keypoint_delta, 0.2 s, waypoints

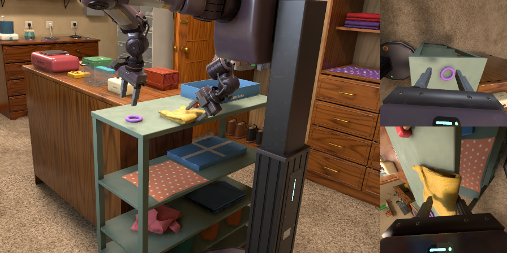R 31 435 1407, -63 70 34, 51 70 -50, 55. L -212 348 1293, -18 97 18, -68 -26 68, 60. Base. Camera 1362, 2 33 94, 100 -5 0

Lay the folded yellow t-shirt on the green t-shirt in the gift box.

R503502496510512491488483513 L499500500501500499501500499
